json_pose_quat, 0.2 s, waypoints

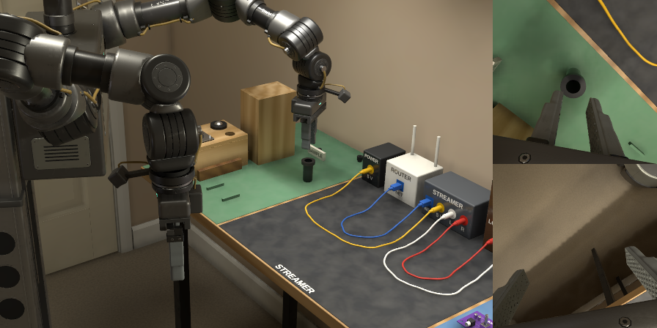R 260 -627 1072, 0 0 -100, 0 100 0, 110. L 630 104 914, 0 0 -100, -54 -84 0, 28. Camera 227 -1757 1782, 12 89 -44, 99 -13 0
{"right": {"position": [0.260, -0.627, 1.072], "rotation": [0.000, -0.001, -1.000, 0.000], "gripper": 0.110}, "left": {"position": [0.630, 0.104, 0.914], "rotation": [0.001, 0.960, -0.279, 0.000], "gripper": 0.028}}

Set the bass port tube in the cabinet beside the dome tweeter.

{"right": {"position": [0.259, -0.627, 1.073]}, "left": {"position": [0.630, 0.105, 0.897], "rotation": [0.002, 0.960, -0.282, 0.003]}}
